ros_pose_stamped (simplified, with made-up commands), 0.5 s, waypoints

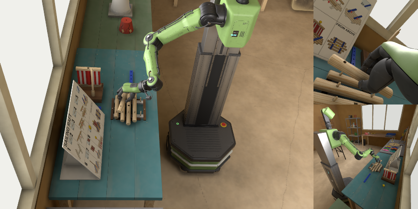R 313 -601 105, -8 -31 -95, -21 -92 32, 19, tips 15 29 124, 24 63 125, 6 64 125, -10 43 56. Base. Camera 1655 -588 1482, -69 9 -72, 4 100 8
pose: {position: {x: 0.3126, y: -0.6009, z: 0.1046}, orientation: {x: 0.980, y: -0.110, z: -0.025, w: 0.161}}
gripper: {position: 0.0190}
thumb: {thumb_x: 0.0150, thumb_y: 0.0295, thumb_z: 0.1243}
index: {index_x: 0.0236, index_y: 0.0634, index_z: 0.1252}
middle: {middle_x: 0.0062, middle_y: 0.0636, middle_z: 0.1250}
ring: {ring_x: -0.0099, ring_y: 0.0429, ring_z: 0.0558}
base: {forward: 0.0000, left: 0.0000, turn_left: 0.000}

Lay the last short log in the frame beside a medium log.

pose: {position: {x: 0.2915, y: -0.5029, z: 0.0926}, orientation: {x: 0.994, y: -0.007, z: -0.002, w: 0.112}}
gripper: {position: 0.0045}
thumb: {thumb_x: 0.0160, thumb_y: 0.0424, thumb_z: 0.1209}
index: {index_x: 0.0226, index_y: 0.0566, index_z: 0.1232}
middle: {middle_x: 0.0065, middle_y: 0.0578, middle_z: 0.1225}
ring: {ring_x: -0.0098, ring_y: 0.0426, ring_z: 0.0560}
base: {forward: 0.0001, left: 0.0000, turn_left: 0.000}
